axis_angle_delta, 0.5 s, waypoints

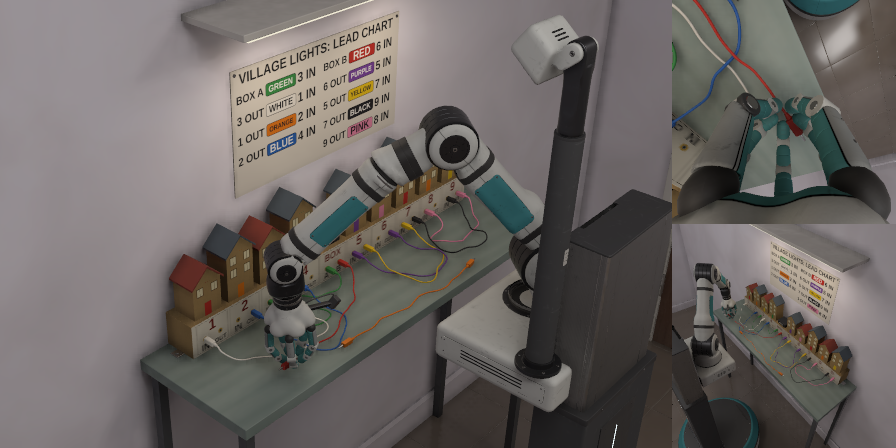R 408 381 910, 1 -12 -99, -10 99 -12, 21, tips 0 -17 147, 15 -5 147, 12 15 148, -12 15 148, -15 -5 146. Base. Camera -800 1597 2229, 58 -64 -50, -74 -67 1

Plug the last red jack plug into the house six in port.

position: 0.8 -0.6 0.2; rotation: -0.24 0.15 -0.96 0.5; gripper: 0.4; thumb: 0.0 0.1 0.0; index: 0.0 0.0 0.0; middle: -0.7 -0.1 -0.3; ring: 0.7 -0.2 -0.3; little: 0.0 0.0 0.0
base: 0.0 0.0 0.0
